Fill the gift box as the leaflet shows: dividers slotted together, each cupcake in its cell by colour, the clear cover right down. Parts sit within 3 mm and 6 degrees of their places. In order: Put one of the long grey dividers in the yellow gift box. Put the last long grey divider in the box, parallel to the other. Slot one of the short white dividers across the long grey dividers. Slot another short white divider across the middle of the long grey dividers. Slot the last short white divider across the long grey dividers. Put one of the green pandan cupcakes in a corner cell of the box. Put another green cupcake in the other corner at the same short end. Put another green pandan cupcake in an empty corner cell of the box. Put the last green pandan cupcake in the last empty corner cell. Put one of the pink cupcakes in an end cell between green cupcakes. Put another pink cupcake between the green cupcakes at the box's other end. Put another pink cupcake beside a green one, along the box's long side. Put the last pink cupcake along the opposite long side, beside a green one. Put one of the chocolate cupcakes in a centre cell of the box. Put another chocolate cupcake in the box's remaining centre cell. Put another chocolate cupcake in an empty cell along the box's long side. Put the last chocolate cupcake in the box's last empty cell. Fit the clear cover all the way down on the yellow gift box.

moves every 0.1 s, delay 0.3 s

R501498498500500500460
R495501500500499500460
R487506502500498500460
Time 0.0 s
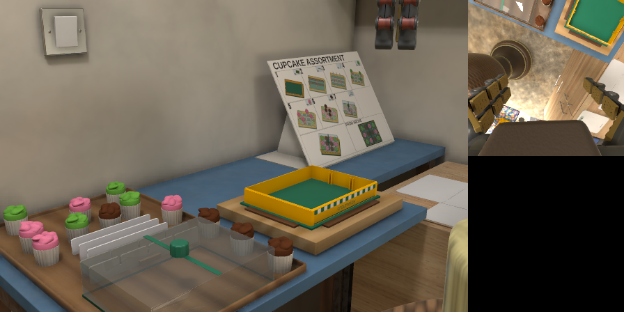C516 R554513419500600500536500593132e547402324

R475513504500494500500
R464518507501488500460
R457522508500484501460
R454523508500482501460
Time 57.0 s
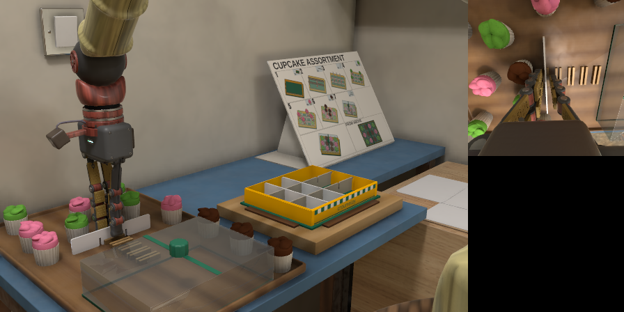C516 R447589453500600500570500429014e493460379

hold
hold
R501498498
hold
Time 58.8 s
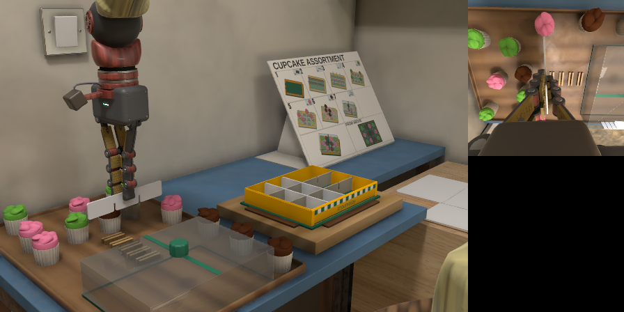C516 R455573456499600501576501435002e499450377

R539494515501482499500
R539495514501482499500
R539497514501481499500
R539498515501481499500
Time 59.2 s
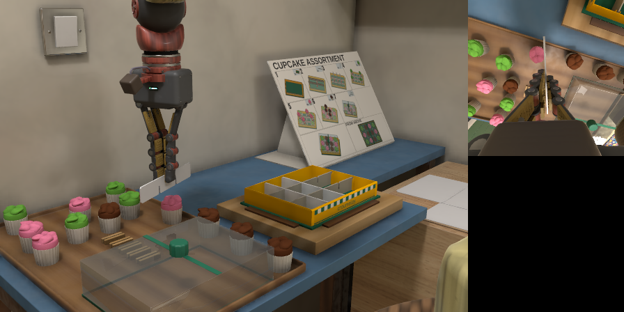C516 R472569464500600501591501458002e507447379

R539498515501482500500
R539498515501482500500
R539498514501482500500
R539498514501482500500
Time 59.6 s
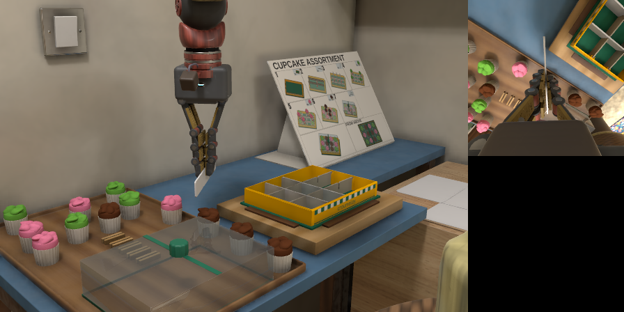C516 R489569471500600502599500486002e516446382

R539497515502481500500
R539498515502481499500
R539498514501482499500
R539499514501482500500
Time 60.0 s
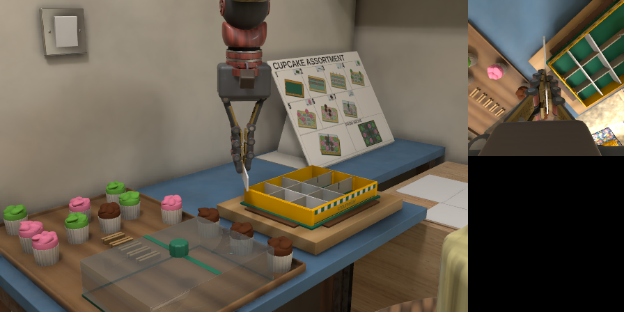C516 R504569477499600503600501510002e525447385

R539498515501482500500
R539499514501482500500
R539499514501482500500
R538499514501482500500
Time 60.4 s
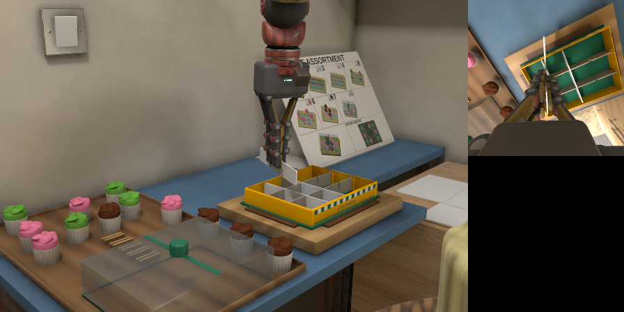C516 R521569484498600504593501537002e533450389

R533500512501484500500
R528502510501488500500
R521502507501493500500
R514503504
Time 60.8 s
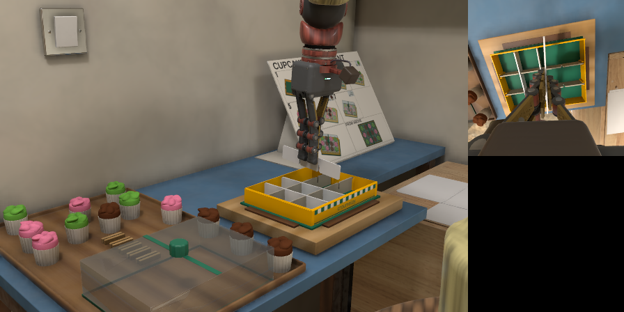C516 R540569492496600504577501563002e542454393

R507501501
hold
hold
hold
